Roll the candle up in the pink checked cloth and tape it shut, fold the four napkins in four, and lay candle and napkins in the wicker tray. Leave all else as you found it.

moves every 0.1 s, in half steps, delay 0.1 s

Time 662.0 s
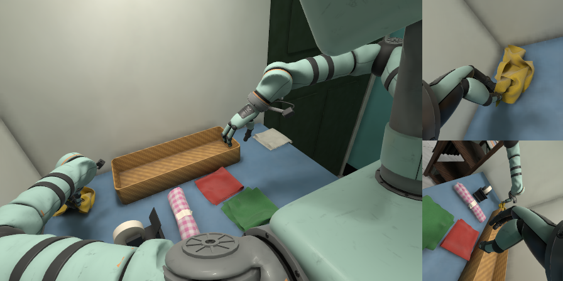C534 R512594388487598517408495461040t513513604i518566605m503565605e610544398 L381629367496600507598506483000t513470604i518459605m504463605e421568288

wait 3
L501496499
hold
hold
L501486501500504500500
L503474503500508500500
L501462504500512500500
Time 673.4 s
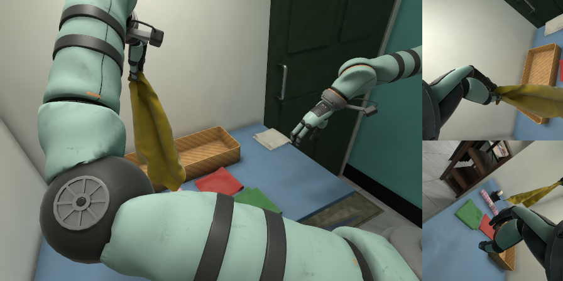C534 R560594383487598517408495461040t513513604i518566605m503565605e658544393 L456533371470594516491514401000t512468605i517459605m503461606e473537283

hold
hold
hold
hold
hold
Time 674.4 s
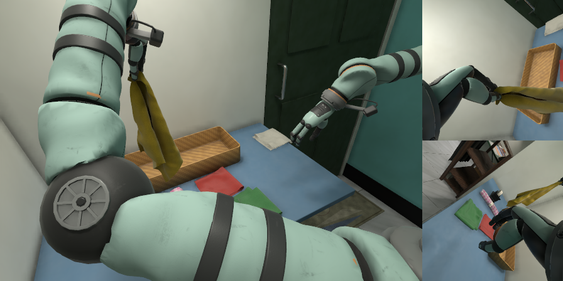C534 R560594383487598517408495461040t513513604i518566605m503565605e658544393 L456533371470594516491514401000t512468605i517459605m503461606e473537283

hold
hold
hold
hold
hold
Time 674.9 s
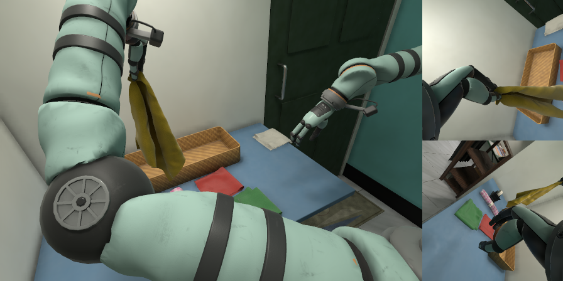C534 R560594383487598517408495461040t513513604i518566605m503565605e658544393 L456533371470594516491514401000t512468605i517459605m503461606e473537283

hold
hold
hold
hold
hold
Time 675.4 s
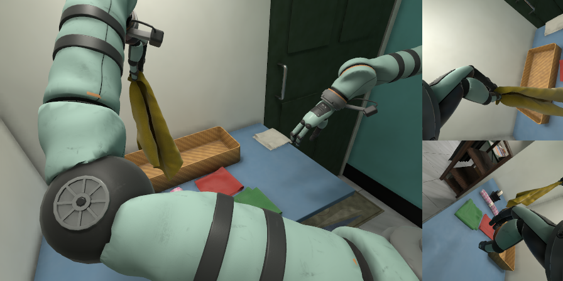C534 R560594383487598517408495461040t513513604i518566605m503565605e658544393 L456533371470594516491514401000t512468605i517459605m503461606e473537283

hold
hold
hold
hold
hold
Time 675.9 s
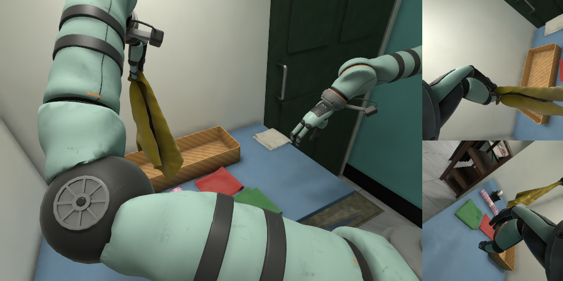C534 R560594383487598517408495461040t513513604i518566605m503565605e658544393 L456533371470594516491514401000t512468605i517459605m503461606e473537283

hold
hold
hold
hold
hold
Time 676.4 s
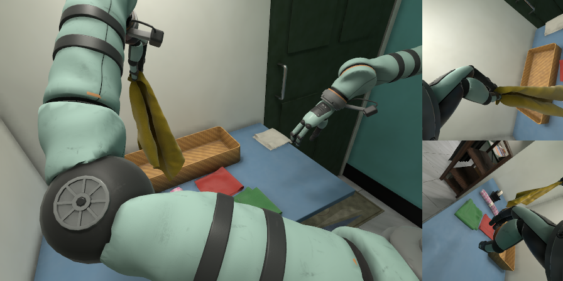C534 R560594383487598517408495461040t513513604i518566605m503565605e658544393 L456533371470594516491514401000t512468605i517459605m503461606e473537283

hold
hold
hold
hold
hold
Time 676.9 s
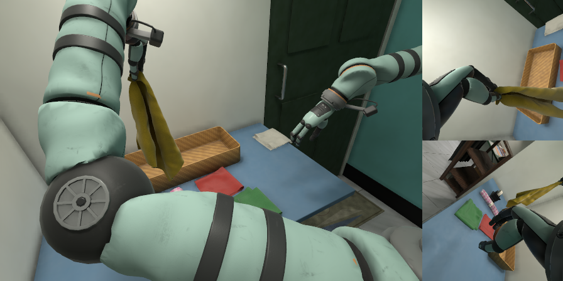C534 R560594383487598517408495461040t513513604i518566605m503565605e658544393 L456533371470594516491514401000t512468605i517459605m503461606e473537283

hold
hold
hold
hold
hold
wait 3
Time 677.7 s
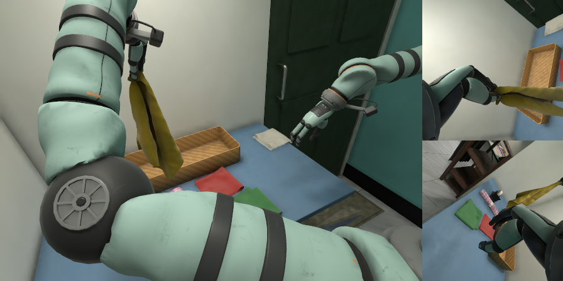C534 R560594383487598517408495461040t513513604i518566605m503565605e658544393 L456533371470594516491514401000t512468605i517459605m503461606e473537283

hold
hold
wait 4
R501496499
R496492496499498504500
R486484491496496510500
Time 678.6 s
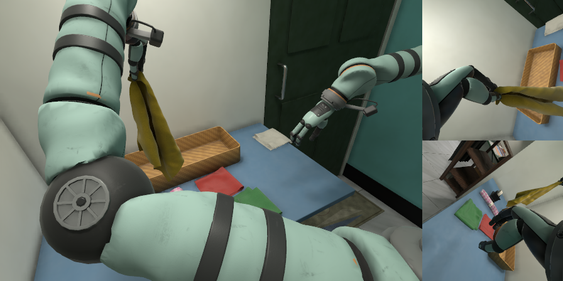C534 R559594383487598517408494461040t513513604i518566605m503565605e658544393 L456533371470594516491514401000t512468605i517459605m503461606e473537283

R475476491491494514500e489506503
R465466490487494521500e486504503
R453452489487494529500e483506503
R445440492485494537500e482512504
R439426498481498544500e479514504
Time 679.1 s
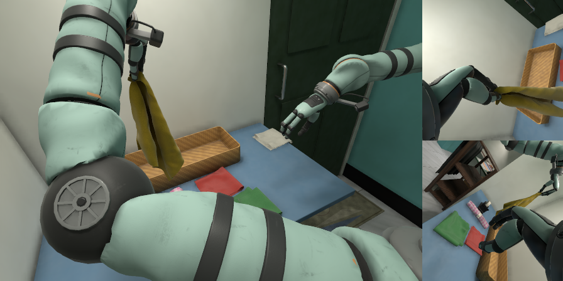C534 R548584381467594506414472458040t513513604i518566605m503566605e655545394 L456533371470594516491514401000t512468605i517459605m503461606e473537283

R435414510481504549500e474520505
R432400524481510555500e472522505
R434392544478520558500e469526505
R441388568478530558500e467528504
R452392591478542555500e466526502
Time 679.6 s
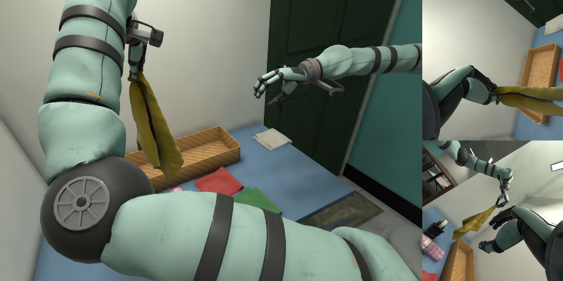C534 R528557388427568495435428475040t513513604i518566605m503566605e648548395 L455533371470594516491514401000t512468605i517459605m503461606e473537283

R467404615475554549500e467526501
R482428634471562539500e465532501
R496456643467568526500e458536499
R505484637457570513500e452540496
R508510612446568502500e442542492
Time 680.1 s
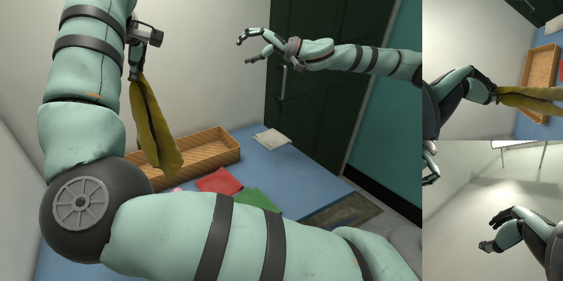C534 R520537424413542527464410527040t513513604i518566605m504566605e639553395 L455533371470594516491514401000t512468605i517459605m503461606e473537283

R513544579437560489500e441546488
R527574560430546473500e448538486
R544596549426528463500e462526489
R556600532427512462500e479516493
R558592508430496465500e485510496
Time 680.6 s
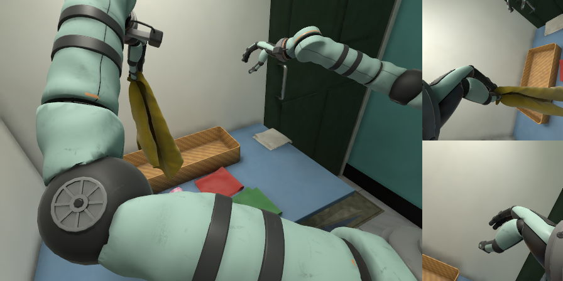C534 R528557444439577520472455585040t513513604i518566605m504566605e627563392 L455533371470594516491514401000t512468605i517459605m503461606e473537283

R551580481433480471500e487506496
R544562463440468478500e487504496
R538542450445460486500i500499500e487504496
R533526445452458496500
R532512450459456504500
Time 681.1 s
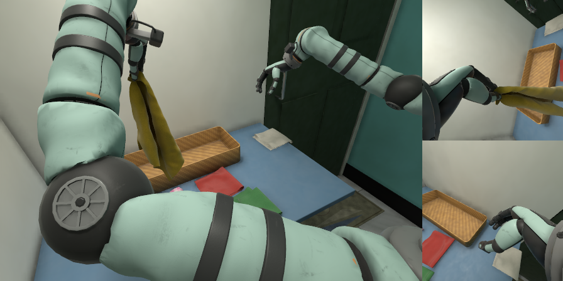C534 R541576434461582459445515582040t513513604i518566605m504566605e625566391 L455534371470594516491514401000t512468605i517459605m503461606e473537283

R529502455466458508500
R525496459473462512500
R522492468480468514500
R520492475484474512500
R516492482489482511500
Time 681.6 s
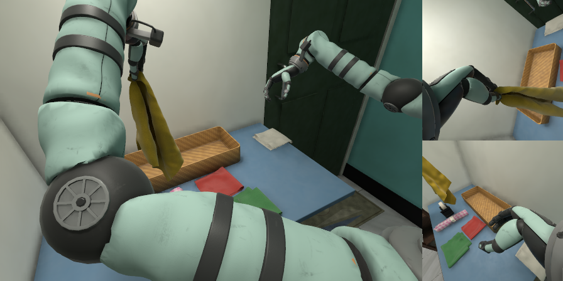C534 R547576423475564428418526552040t513513604i518565605m504566605e624568391 L456533371470594516491514401000t512468605i517459605m503461606e473537283

R510494487493488507500
R507496493497494503500
hold
R504496496
hold
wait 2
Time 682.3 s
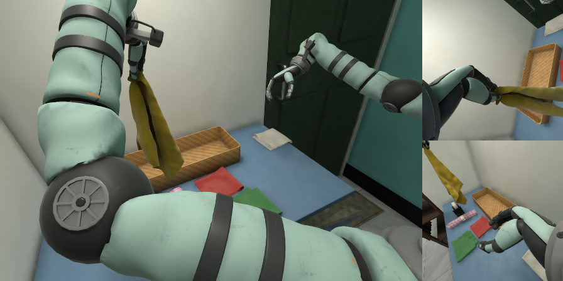C534 R549575420478560423414525544040t513513604i518565605m504566605e624568391 L455533371470594516491514401000t512468605i517459605m503461606e473537283

hold
R507498496
hold
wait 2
Rt500505500i500495500m500495500 L511496500500504500500
Ri500497500m500498500 L520496503500506500500
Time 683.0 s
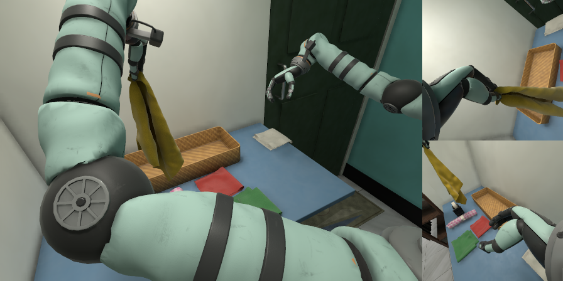C534 R549575420478560423414525544040t513513604i518565605m504566605e624569391 L456533371470594516491514401000t512468605i517459605m503461606e473537283

Rt500502500i500498500 L527498505500510500500
Rt500502500i500498500m500499500 L534498506500512500500
Rt500510498i500493499m500496499 L541498508500514500500
Rt500502500i500499500m500499500 L541498508500516500500
Rt500509498i500494499m500497499 L541500508500516500500
